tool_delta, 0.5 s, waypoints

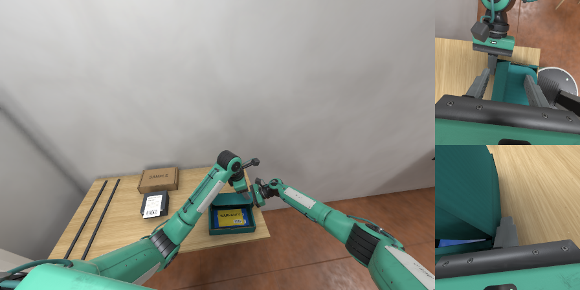R 129 761 442, -84 54 -5, -6 0 100, 0. L 128 588 397, 41 91 4, 7 1 -100, 62. Base. Head 10 39. Camera 795, 0 63 77, 100 0 0

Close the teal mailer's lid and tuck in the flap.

R500500500500500500500 L485546533500500500497 B500500500 E500500
